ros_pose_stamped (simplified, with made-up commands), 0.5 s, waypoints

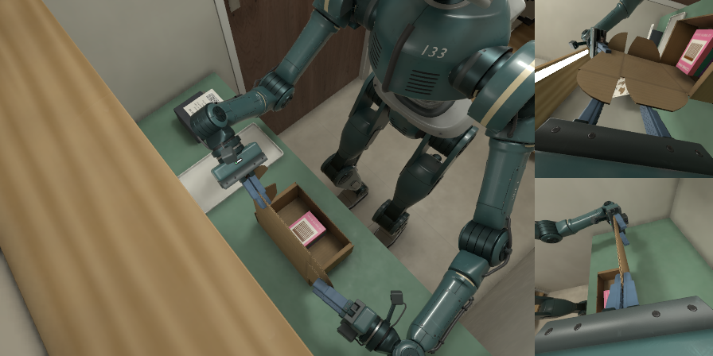R 537 6 284, 5 82 -57, 100 -5 2, 2. L 564 211 212, 16 -99 1, 1 0 -100, 60. Base. Camera 676 308 1060, -21 -39 -90, -76 64 -10
right_pose: {position: {x: 0.5367, y: 0.0056, z: 0.2842}, orientation: {x: -0.640, y: -0.614, z: -0.340, w: 0.313}}
right_gripper: {position: 0.0022}
left_pose: {position: {x: 0.5642, y: 0.2112, z: 0.2120}, orientation: {x: -0.055, y: 0.703, z: -0.707, w: 0.059}}
left_gripper: {position: 0.0596}
base: {forward: 0.0000, left: 0.0000, turn_left: 0.000}

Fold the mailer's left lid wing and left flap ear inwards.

right_pose: {position: {x: 0.5365, y: 0.0057, z: 0.2843}, orientation: {x: -0.640, y: -0.614, z: -0.340, w: 0.313}}
right_gripper: {position: 0.0000}
left_pose: {position: {x: 0.5076, y: 0.1860, z: 0.2134}, orientation: {x: -0.008, y: 0.706, z: -0.708, w: 0.012}}
base: {forward: -0.0001, left: 0.0000, turn_left: 0.000}
